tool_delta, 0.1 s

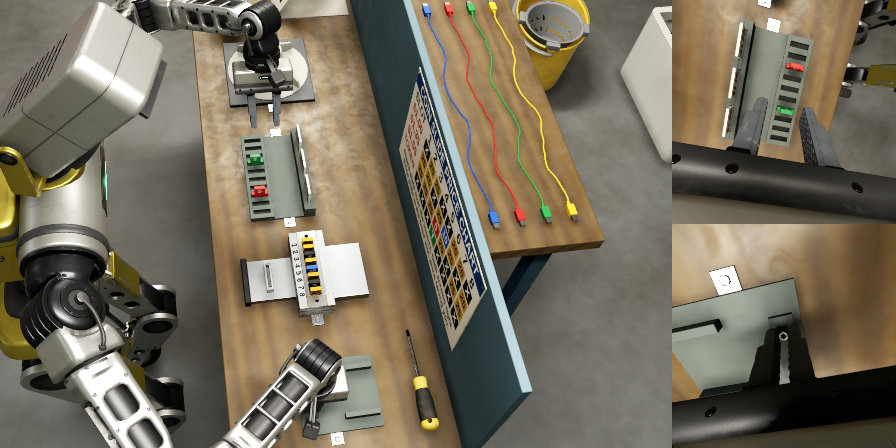R 59 1321 433, 0 100 0, -99 0 -17, 10. L -51 1165 962, 6 94 -33, -99 0 -17, 34. Base. Camera 2166, 7 85 53, 100 -8 0

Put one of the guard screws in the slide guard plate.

R500499499500500500491 B500500500
